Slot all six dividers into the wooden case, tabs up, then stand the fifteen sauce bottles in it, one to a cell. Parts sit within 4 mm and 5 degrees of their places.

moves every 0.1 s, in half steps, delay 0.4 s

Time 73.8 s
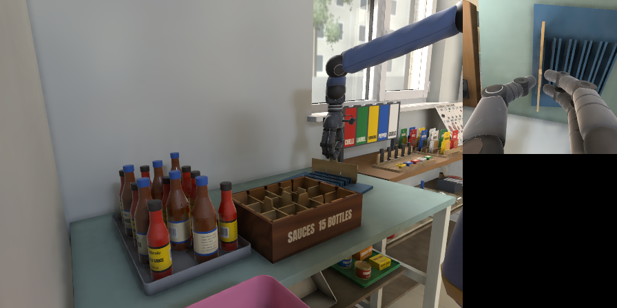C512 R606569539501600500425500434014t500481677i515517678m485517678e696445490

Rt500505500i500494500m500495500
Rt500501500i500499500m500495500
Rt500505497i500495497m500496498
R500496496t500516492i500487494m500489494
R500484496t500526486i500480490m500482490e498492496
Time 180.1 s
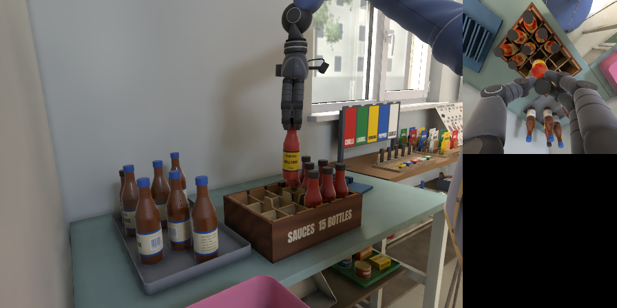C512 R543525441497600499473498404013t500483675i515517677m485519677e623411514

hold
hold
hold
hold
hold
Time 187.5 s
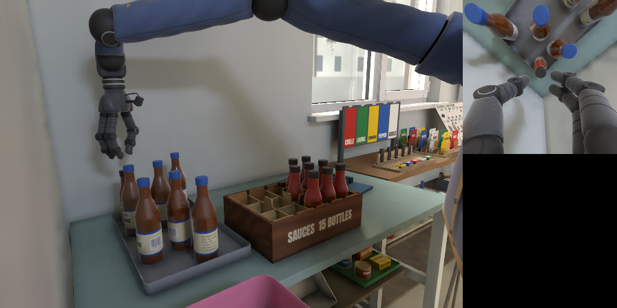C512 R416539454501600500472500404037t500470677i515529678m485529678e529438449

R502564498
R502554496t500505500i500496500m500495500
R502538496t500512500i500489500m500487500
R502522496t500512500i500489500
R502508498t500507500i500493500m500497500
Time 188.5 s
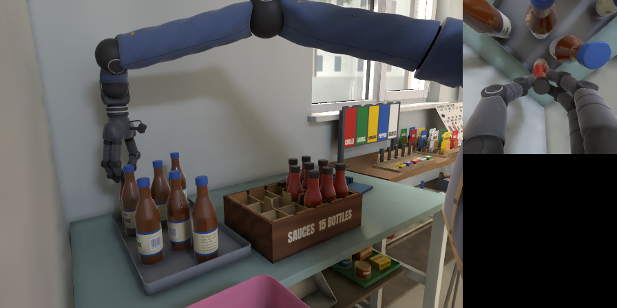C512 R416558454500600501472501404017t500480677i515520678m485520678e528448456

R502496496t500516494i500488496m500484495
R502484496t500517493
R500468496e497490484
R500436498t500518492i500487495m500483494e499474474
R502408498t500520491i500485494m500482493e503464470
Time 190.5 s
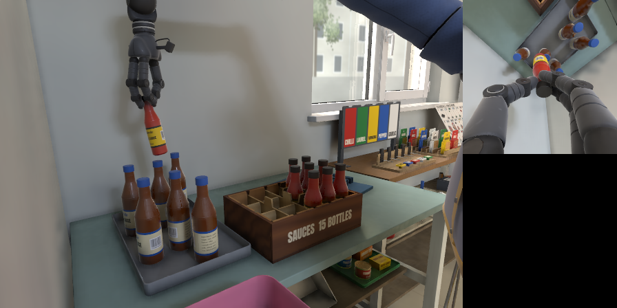C512 R447503454499600501472500404007t500486675i515507674m485525680e560407467

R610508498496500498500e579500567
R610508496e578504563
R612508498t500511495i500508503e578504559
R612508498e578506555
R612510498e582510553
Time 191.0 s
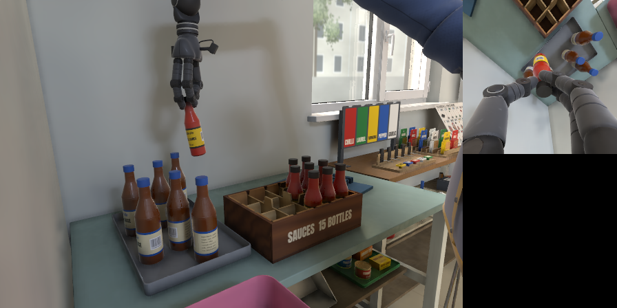C512 R479506455498600499472499404008t500486675i515508675m485525680e584403488

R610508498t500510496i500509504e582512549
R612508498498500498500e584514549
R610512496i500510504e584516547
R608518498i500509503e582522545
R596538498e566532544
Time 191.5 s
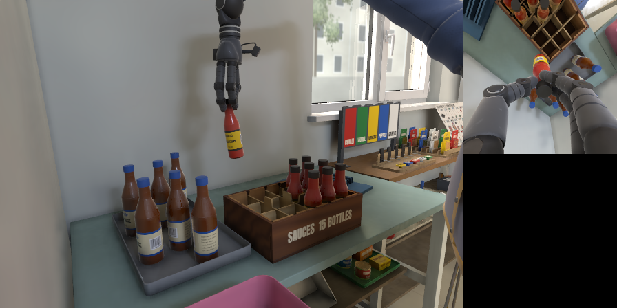C512 R505509455497600499472498404008t500486675i515508675m485525680e607404502

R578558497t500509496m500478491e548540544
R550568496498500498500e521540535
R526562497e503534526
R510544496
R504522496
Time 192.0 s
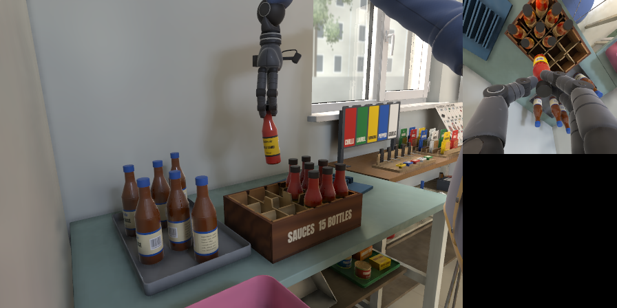C512 R533519455497600498472498404009t500485675i515510676m485524680e625410513

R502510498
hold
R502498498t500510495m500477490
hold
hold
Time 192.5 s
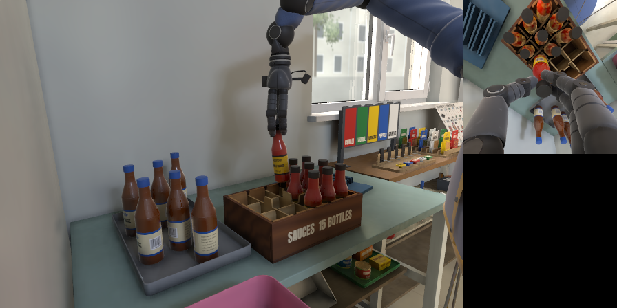C512 R535528456498600498472497404010t500485675i515510676m485524680e625415517

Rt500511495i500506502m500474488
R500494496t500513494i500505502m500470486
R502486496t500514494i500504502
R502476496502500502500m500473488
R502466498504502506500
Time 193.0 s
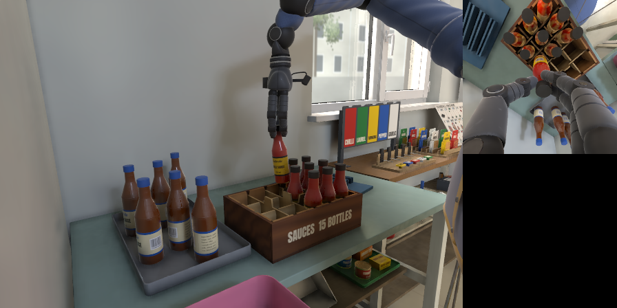C512 R535529456498600498472497404010t500485675i515510676m485524679e625415517

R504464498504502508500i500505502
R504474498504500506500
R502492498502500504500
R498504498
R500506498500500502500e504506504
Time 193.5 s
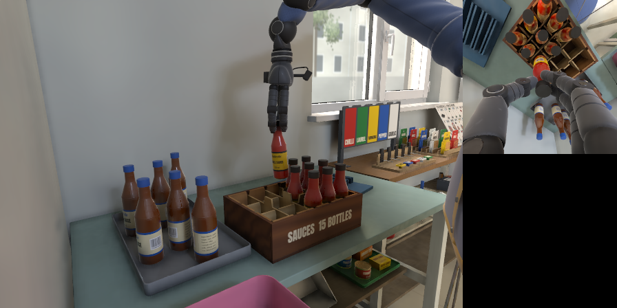C512 R535523456494600500472498404009t500485675i515510676m485524679e628413516

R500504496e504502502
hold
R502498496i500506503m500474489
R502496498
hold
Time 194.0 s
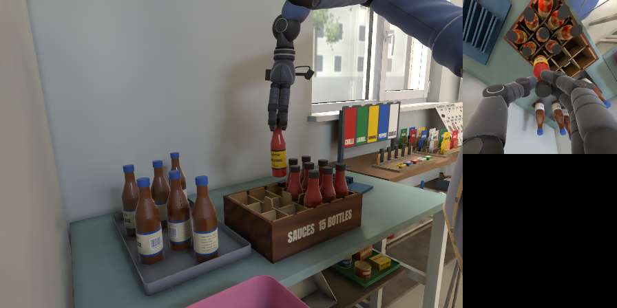C512 R535524456492600501472498404009t500485675i515510676m485523679e629413516

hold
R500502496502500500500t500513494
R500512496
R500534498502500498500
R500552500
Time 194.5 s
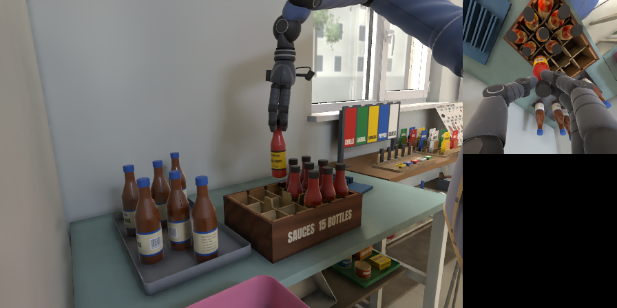C512 R535525456492600501472498404009t500485675i515510676m485524679e629413517

R500560498e477530515
R500556498e480528513
R500554496e479532515
R502560496e477536517
R502562496e477538517
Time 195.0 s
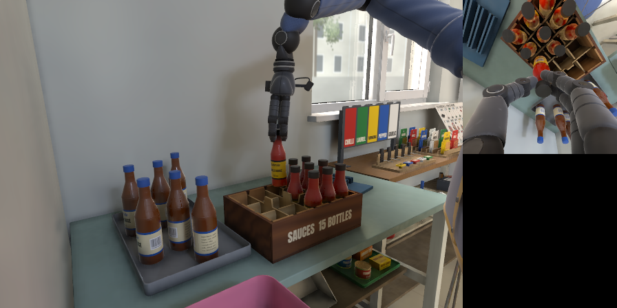C512 R535536456494600502472500404009t500485675i515510676m485524679e623418518

R500554498e481536515
R500538498t500512495i500507502m500475489e488528512
R502524498
R502512496
R502506496
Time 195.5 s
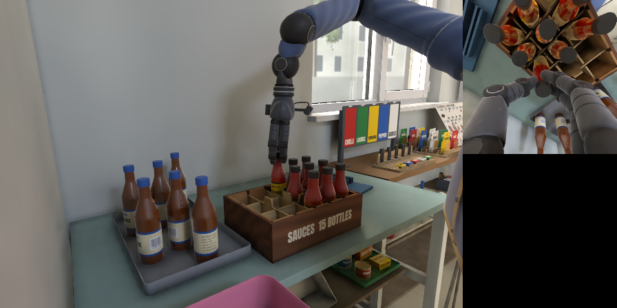C512 R535553456494600502472500404009t500485675i515510676m485524679e616425521

Rt500513494m500473488
R500500498t500510496i500505502m500479492
Rt500503499i500502501m500493498
Rt500499500i500501500m500501500
Rt500498500i500503500m500502500
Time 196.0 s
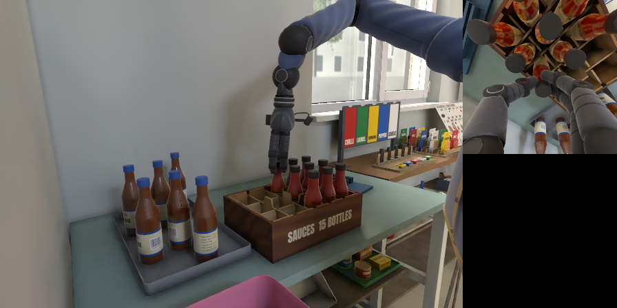C512 R535557456493600502472500404010t500485675i515510676m485524679e614428522

Rt500497500i500504501m500503500
Rt500496500i500506501m500503500
Rt500491501i500516502m500505499
Rt500491501i500519502m500504498
Ri500517502
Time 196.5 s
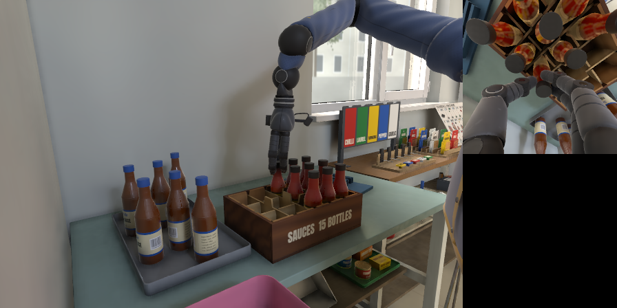C512 R535557456493600502472500404014t500483675i515511675m485527679e614428522

Ri500506501m500498500
Rt500498500i500499500m500496500
Ri500497500m500495500
Rm500497500
hold
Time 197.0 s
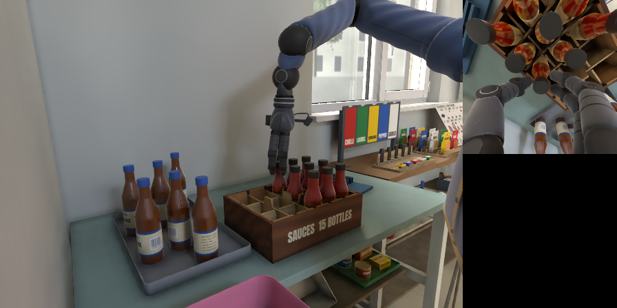C512 R535557456493600502472500404036t500473676i515530678m485532678e614428522

hold
hold
hold
R500484496t500498500i500502500m500502500
R500468496
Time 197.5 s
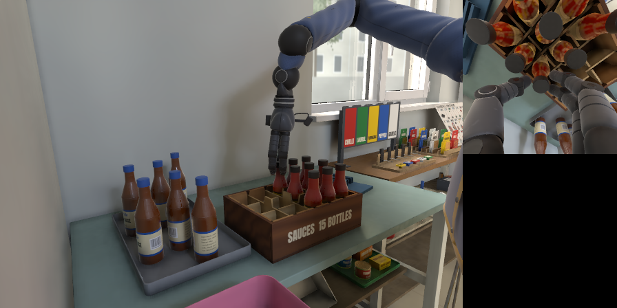C512 R535557456493600502472500404033t500472676i515527678m485527678e614428522

R500442496
R498426494e529462485
R485424481
R471438465
R448462446500500496500
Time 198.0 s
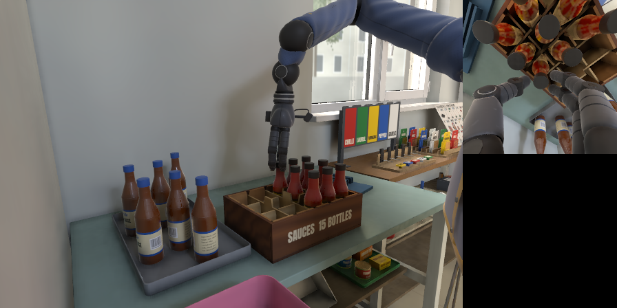C512 R535551456493600502472500404036t500470676i515529678m485529678e617426522

R433480432e414476455
R427488423500500496500e406478448
R425488419e408484445
R427488421498500498500e412492447
R427488423498500498500e414494445
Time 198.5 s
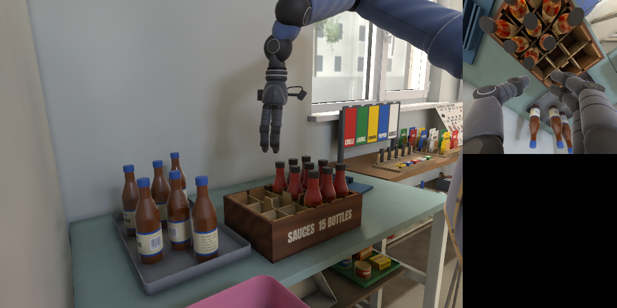C512 R525538446495600502472500404037t500470676i515529678m485529678e607416512

R425488423e416498443
R427492421500500498500e418500441
R427490421e422502437
R427490421498500498500e426502437
R431492427e432506439
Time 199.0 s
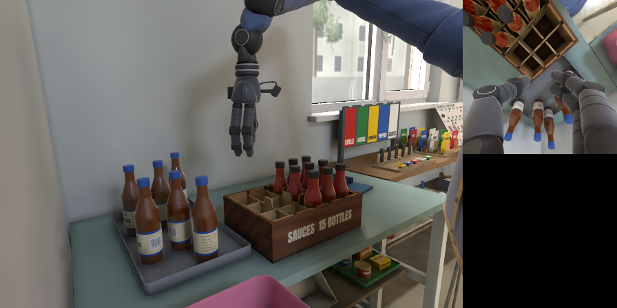C512 R503535424498600501472501404037t500470676i515529678m485529678e583412495

R437496434e440508444
R454512450500500500500
R473524469
R487526484
R496520494
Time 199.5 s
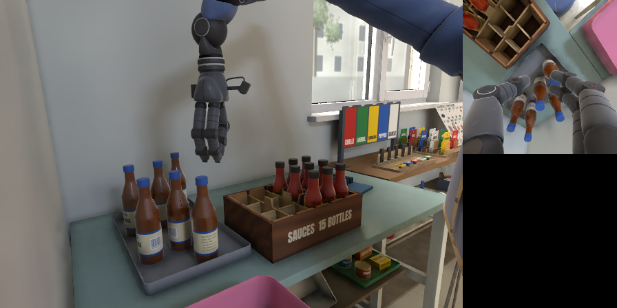C512 R486534406500600501472501404037t500470676i515529678m485529678e563412477

R502512496
R502504496
hold
R500498498
hold
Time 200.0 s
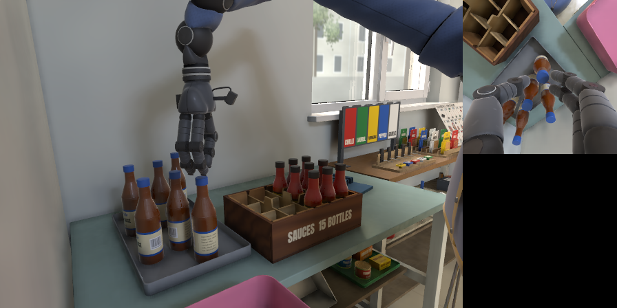C512 R482540402500600501472501404037t500470676i515529678m485529678e557415474

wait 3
R500510496
R498522494498500500500
R498536496
R500542498t500504500i500496500m500496500e482526503
R502536496t500511500i500488500m500488500
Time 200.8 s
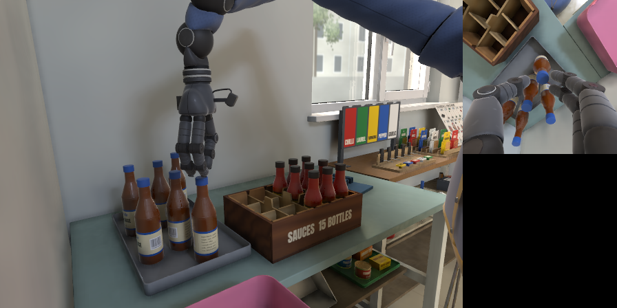C512 R482540402500600501472500404037t500470676i515529678m485529678e557416474

R500520496t500511500m500488500
R500508498t500511500i500489500m500489500
R502504498t500504498i500498498m500497498
Rt500513494i500491496m500490495
Rt500521488i500484492m500483491
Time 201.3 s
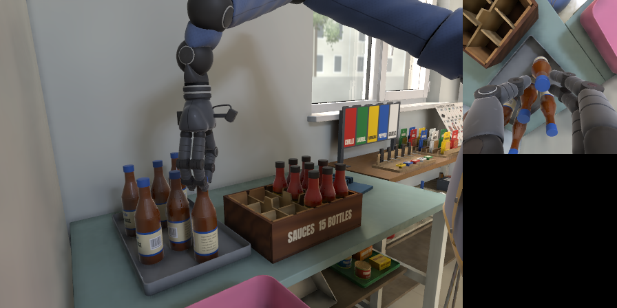C512 R482549402500600500472500404021t500478676i515521678m485521678e553421475

Rt500522489
Ri500484493m500483493
Rt500523489i500482493m500481493
hold
R500490498
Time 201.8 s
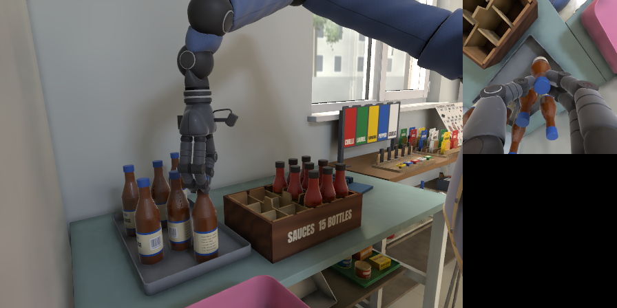C512 R482550402500600499472499404014t500482675i515518676m485519677e553422476

R500478498
R502454498
R504426496500498500500e526460491
R516404499502492500500
R538402505502486500500
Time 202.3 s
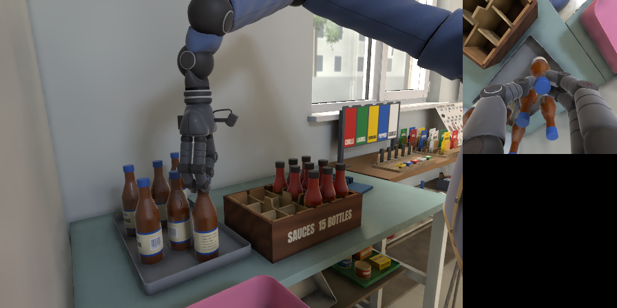C512 R482550402500600499472499404013t500482675i515518677m485519677e554421476

R561418514500478498500
R579440521500468498500e571460533
R589456523500464498500e573466537
R595462522500462498500e576470539
R595466520500462498500e578476539
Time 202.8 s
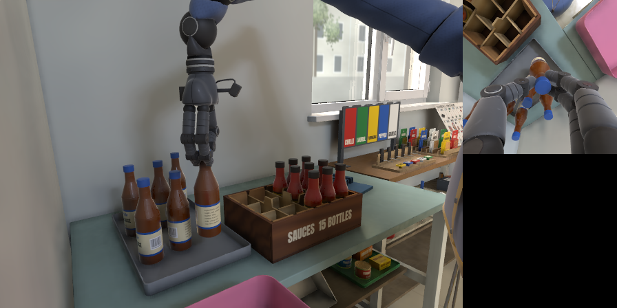C512 R487530403499600500479500402013t500483675i515518677m485519677e566409477

R593468520500462498500e579478537
R593468522500464496500e581482537
R595466524500464496500e585482537
R591470523500464498500e583488537
R583478519500466498500e573494533
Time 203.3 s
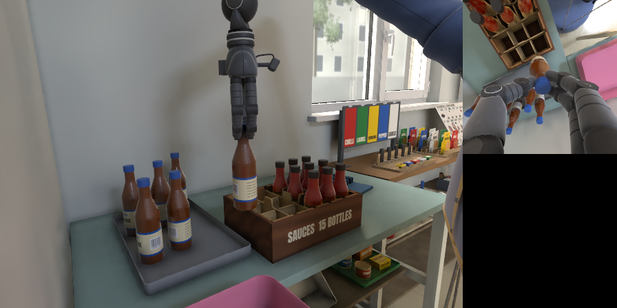C512 R511520410500600499512499401013t500483675i515518677m485519677e587401488

R565496514500474498500e553502528
R542518508500482496500e523512523
R522528503500490496500e501516518
R508522500e494514512
R502512498e496510508
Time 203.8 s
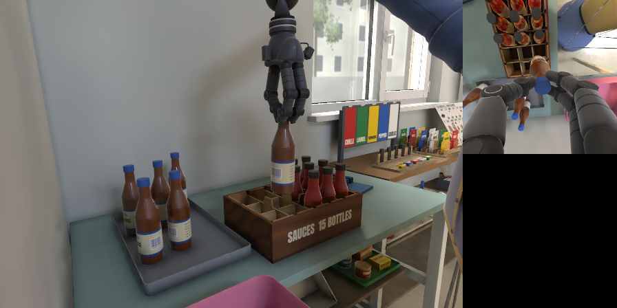C512 R534514416500600499542499409013t500483675i515518677m485519677e607398496

R502504496e500506506
hold
hold
hold
R500500498t500522490i500481492m500480492
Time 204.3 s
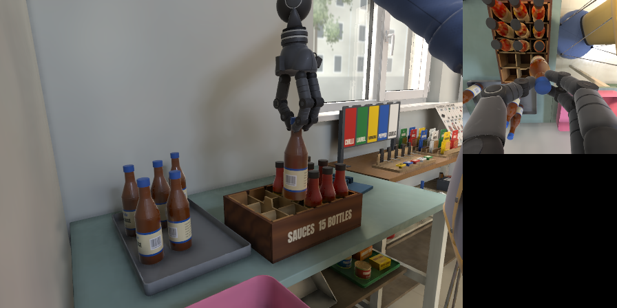C512 R538521418502600499548498412013t500483675i515518677m485519677e606400498

R500504498
R500510498498500500500
R498514496498500498500
R498522498498500498500
R500528498
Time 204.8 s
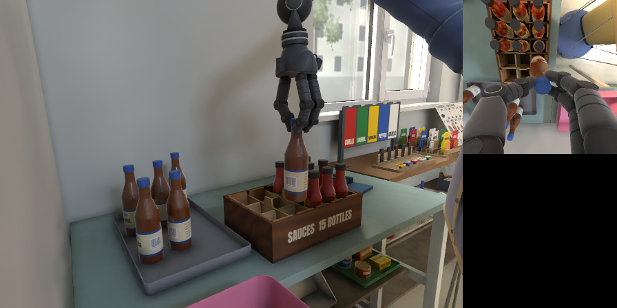C512 R538522418502600499548498412013t500483675i515518677m485519677e605401498

R502536498e482522513
R502542496e476524511
R500546496e472528511
R500548496e472530511
R500544496e476528511
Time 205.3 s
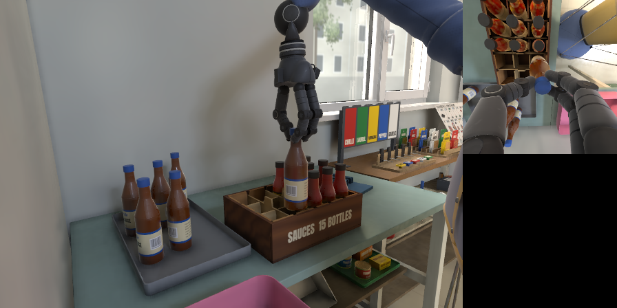C512 R538529418503600497547496412013t500482675i515518677m485518677e601405501

R502540498e478526511
R502532498e484522511
R502524498e488520508
R500518498e492516508
R500510496e494512506
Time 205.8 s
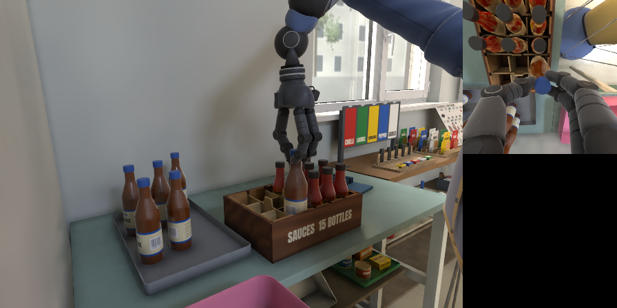C512 R538542418503600497548496412013t500482675i515518677m485518677e592412502

R502506496e498508506
R502502496e500506506
Re502506506
R500504498t500516493i500486495m500485494
Rt500506498i500495498m500495498
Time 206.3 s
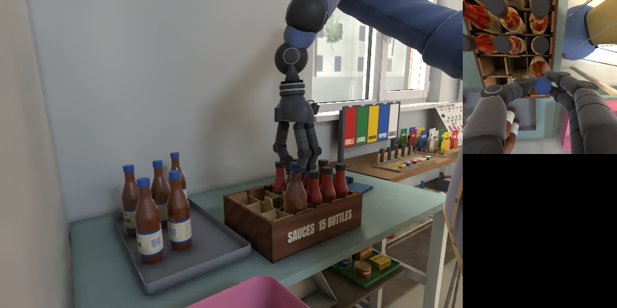C512 R538549418503600497548496412013t500482675i515518677m485518677e589415503

Rt500499500i500501500m500501500
Rt500498500i500502500m500502500
Rt500497500i500503500m500503500
Rt500496500i500504500m500504500
Rt500494501i500506501m500506501
